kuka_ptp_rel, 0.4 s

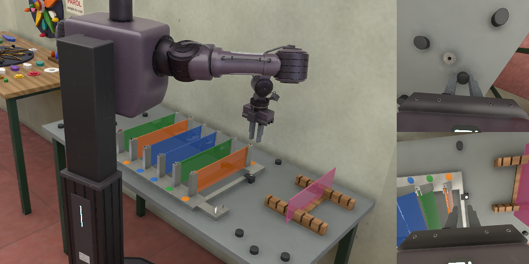R joints 113 76 -128 116 -74 -2 -37, 386 -356 181, 0 0 -100, -26 -97 0, 22. L joints 79 46 -124 49 -51 19 107, 529 483 27, 0 0 -100, -8 100 0, 26. Torso joints 784. Base. Camera -997 -835 891, 80 42 -44, 48 -87 6

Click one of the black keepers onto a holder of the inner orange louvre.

R: PTP_REL {A1 -0.05, A2 -0.14, A3 0.00, A4 -0.13, A5 0.05, A6 0.07, A7 0.00}
L: PTP_REL {A1 6.37, A2 2.80, A3 4.27, A4 17.00, A5 -6.83, A6 -9.62, A7 5.52}
L: GRIP(0.1)
